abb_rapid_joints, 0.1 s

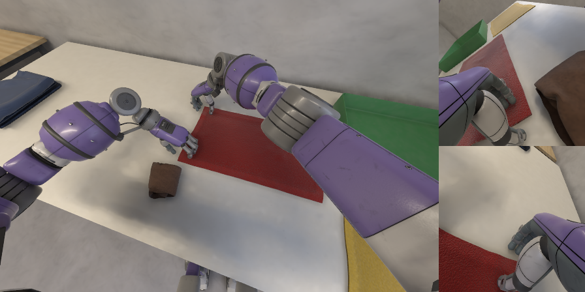R joints 95 -10 -64 25 78 -56 -45, 622 111 17, -3 -6 -100, 36 93 -7, 46, tips 15 16 124, 21 77 125, 4 77 126, -13 77 121. L joints 56 49 -39 103 92 -76 -67, 412 159 18, -1 -7 -100, 14 99 -7, 45, tips 15 -17 124, 21 -77 125, 4 -77 125, -13 -78 121. Torso joints 417. Base. Head 5 58. Camera 160 6 484, 53 5 -85, 9 -100 0
T_ROB_R: MoveAbsJ [95.0,-10.0,-64.5,25.0,77.7,-56.1,-44.8], vmax, fine, tool0;
T_ROB_R: g_MoveTo 46.0;
T_ROB_R: Set_thumb [15.0,16.3,124.4];
T_ROB_R: Set_index [20.8,77.4,125.1];
T_ROB_R: Set_middle [3.7,77.3,125.6];
T_ROB_R: Set_ring [-12.6,77.5,121.3];
T_ROB_L: MoveAbsJ [55.7,49.3,-39.0,102.5,92.2,-76.5,-66.6], vmax, fine, tool0;
T_ROB_L: g_MoveTo 45.1;
T_ROB_L: Set_thumb [15.3,-16.8,124.1];
T_ROB_L: Set_index [21.3,-76.9,124.9];
T_ROB_L: Set_middle [4.1,-77.1,124.9];
T_ROB_L: Set_ring [-12.6,-78.0,121.4];
Set_torso [417.3];
Set_base [0.0,0.0,0.0];
Set_head [5.1,58.0];

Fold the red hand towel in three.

T_ROB_R: MoveAbsJ [95.8,-11.2,-65.1,22.4,78.9,-56.0,-46.5], vmax, fine, tool0;
T_ROB_R: g_MoveTo 46.2;
T_ROB_R: Set_thumb [15.2,16.1,124.4];
T_ROB_R: Set_index [20.8,77.5,125.1];
T_ROB_R: Set_ring [-12.6,77.6,121.3];
T_ROB_L: MoveAbsJ [55.6,49.4,-38.8,102.5,92.2,-76.3,-67.0], vmax, fine, tool0;
T_ROB_L: g_MoveTo 45.4;
T_ROB_L: Set_thumb [15.4,-16.6,124.1];
T_ROB_L: Set_index [21.3,-77.0,124.9];
T_ROB_L: Set_middle [4.2,-77.1,124.8];
T_ROB_L: Set_ring [-12.6,-78.2,121.5];
Set_torso [415.9];
Set_base [-0.1,0.0,0.0];
